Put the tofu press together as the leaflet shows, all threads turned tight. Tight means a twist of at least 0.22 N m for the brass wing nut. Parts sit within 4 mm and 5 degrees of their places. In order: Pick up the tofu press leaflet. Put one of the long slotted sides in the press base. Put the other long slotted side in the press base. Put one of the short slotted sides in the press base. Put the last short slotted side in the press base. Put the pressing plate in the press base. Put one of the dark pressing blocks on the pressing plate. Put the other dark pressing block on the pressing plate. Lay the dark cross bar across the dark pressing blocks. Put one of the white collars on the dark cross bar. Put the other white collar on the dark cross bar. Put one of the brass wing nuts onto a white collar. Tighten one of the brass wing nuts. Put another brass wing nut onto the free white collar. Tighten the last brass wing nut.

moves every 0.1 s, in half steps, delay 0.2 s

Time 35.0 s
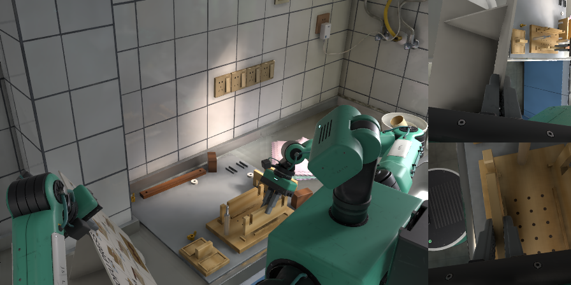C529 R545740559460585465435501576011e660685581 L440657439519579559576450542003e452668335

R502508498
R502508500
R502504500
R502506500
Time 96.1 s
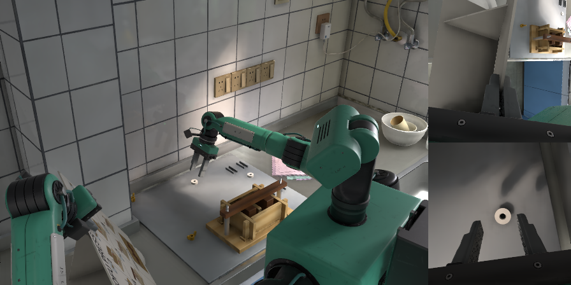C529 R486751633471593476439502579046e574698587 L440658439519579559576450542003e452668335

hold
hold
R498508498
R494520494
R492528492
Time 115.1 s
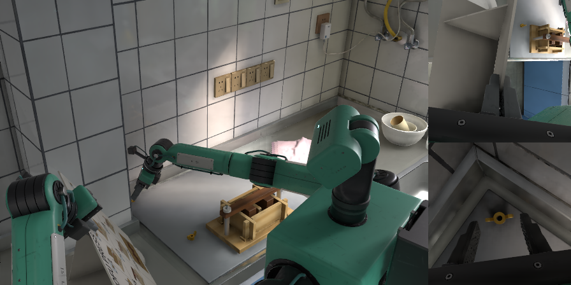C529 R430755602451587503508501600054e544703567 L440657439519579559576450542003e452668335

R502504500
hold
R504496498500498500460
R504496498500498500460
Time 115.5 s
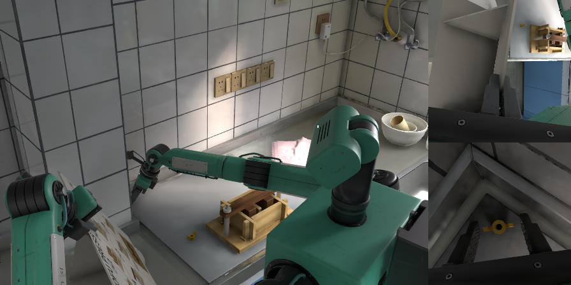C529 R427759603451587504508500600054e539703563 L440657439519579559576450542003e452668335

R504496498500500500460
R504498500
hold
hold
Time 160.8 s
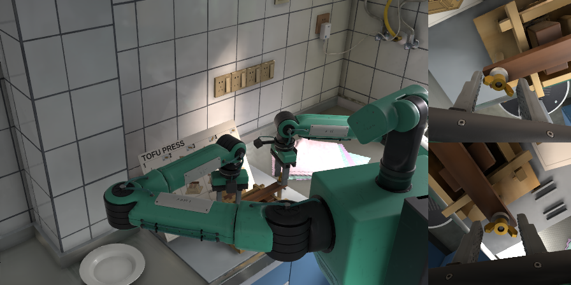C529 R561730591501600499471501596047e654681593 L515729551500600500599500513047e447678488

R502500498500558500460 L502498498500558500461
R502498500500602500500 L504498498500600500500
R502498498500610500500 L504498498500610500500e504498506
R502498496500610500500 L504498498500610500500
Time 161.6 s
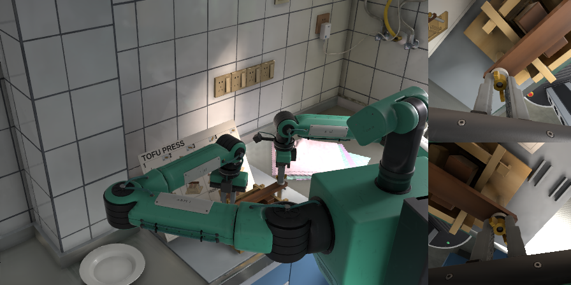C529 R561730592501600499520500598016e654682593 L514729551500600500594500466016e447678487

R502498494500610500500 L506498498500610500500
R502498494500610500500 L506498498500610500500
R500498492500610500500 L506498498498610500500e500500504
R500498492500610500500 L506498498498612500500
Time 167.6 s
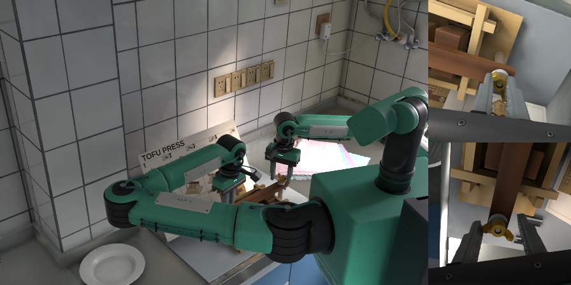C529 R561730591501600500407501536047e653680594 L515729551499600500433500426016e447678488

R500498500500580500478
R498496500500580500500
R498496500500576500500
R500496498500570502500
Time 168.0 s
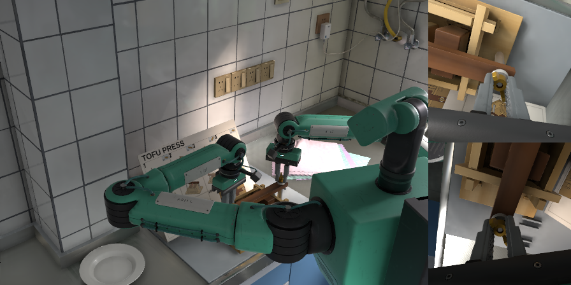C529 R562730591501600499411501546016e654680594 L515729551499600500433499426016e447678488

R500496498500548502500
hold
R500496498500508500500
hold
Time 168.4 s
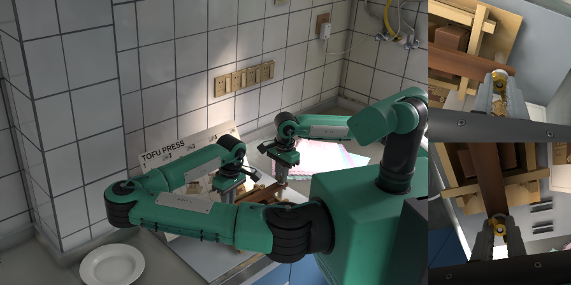C529 R561730591501600499439501579016e654681594 L515729551499600500432499426016e447678488

L504498498500504500500
L504498498500512500500
L504498498500520500500
L504498498500524500500
L504498498500522500500
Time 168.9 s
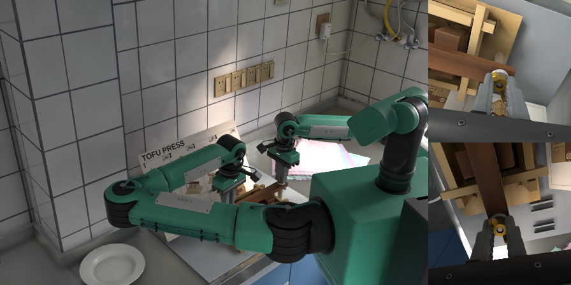C529 R561730591501600499440501580016e654681594 L515729551499600500431499428016e447678488

L504498498498516500500
hold
hold
R500496498500504500522 L504498498500504500522
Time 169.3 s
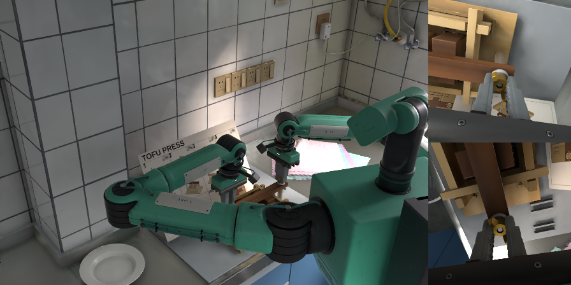C529 R561730591501600499440501580016e654681594 L515729551499600500423499436016e447678488

hold
R502498498
hold
R502496498 L502494498500502500500
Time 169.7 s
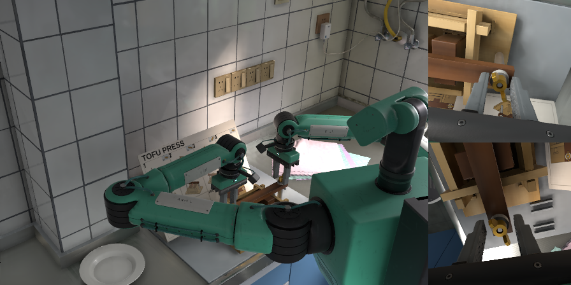C529 R561730591501600499441501581038e653681594 L515729551499600500422499437039e447678488

R502480498 L502482498
R504458498 L502464498
R508434500 L502442494
R516422506500500500509 L504426488500500500508
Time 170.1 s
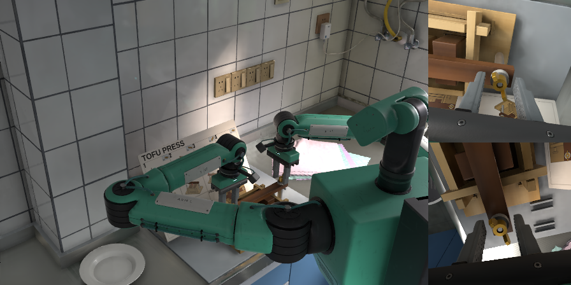C529 R561729591501600499441501581038e653680594 L515728551499600500421499438038e447677488

R533430523 L503428472
R551448539500500500514 L503444454500500500511
R569468554 L504462434
R574482558500500500505 L502476422500500500505e489490444
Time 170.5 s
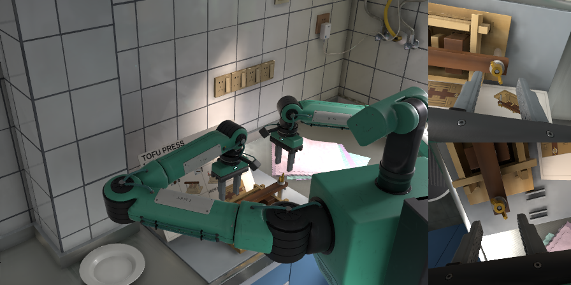C529 R564715593501600500441501581047e656673594 L515715548499600500421499438046e447673487

R565490550 L502486432e491494450
R547492533 L503492452e495496466
R526496519 L503496474
hold
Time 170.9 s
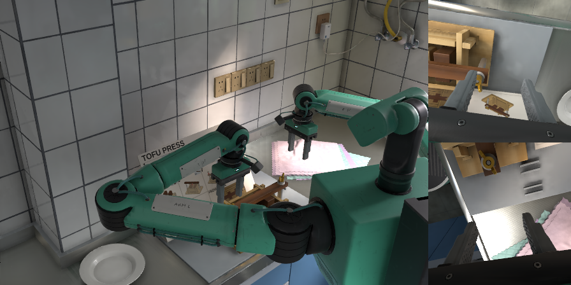C529 R576711603501600499441501581060e668671594 L515710536499600500421500438060e445671476

hold
hold
hold
hold
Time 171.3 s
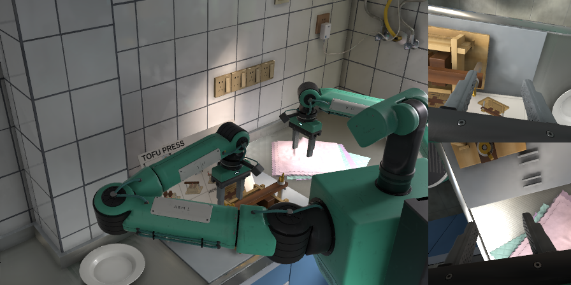C529 R580710607501600499441501581060e671671594 L515709531499600500421500438060e444671474

L502498498
R502498498
hold
hold
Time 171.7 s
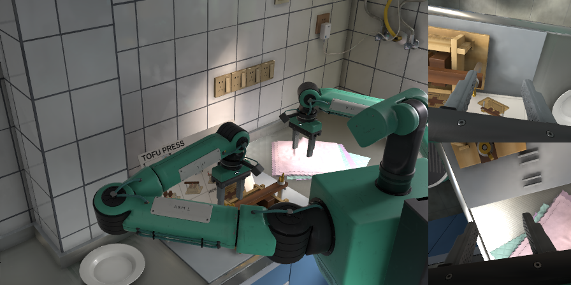C529 R580710607501600499441501581060e671671594 L515709531499600500421499438060e444671474

hold
hold
hold
hold
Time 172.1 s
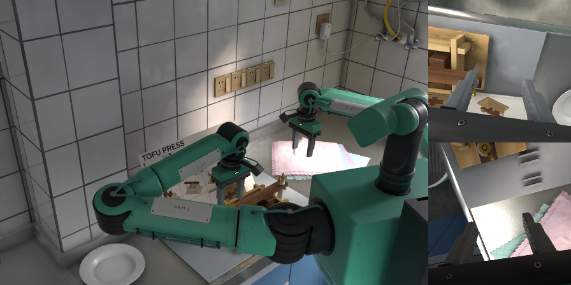C529 R580710607501600499441501581060e670671594 L515709531500600500421499438060e444671474

done
